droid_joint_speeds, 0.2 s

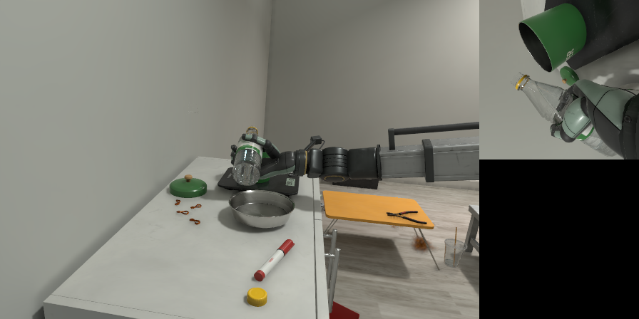R joints 12 78 95 72 125 -20 37, 820 -101 150, 79 23 57, 61 -18 -77, 25, tips 15 26 122, 21 69 124, 4 61 124, -12 67 120. Torso joints 528. Camera 677 746 372, 16 -94 -29, -98 -18 4

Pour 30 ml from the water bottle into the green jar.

[0.00, 0.05, -0.004, -0.004, -0.10, 0.03, 0.31, 0.91, -0.001, 0.020, -0.015, -0.001, -0.008, -0.004, -0.005, -0.001, 0.006, -0.002, 0.015, 0.008, 0.000]
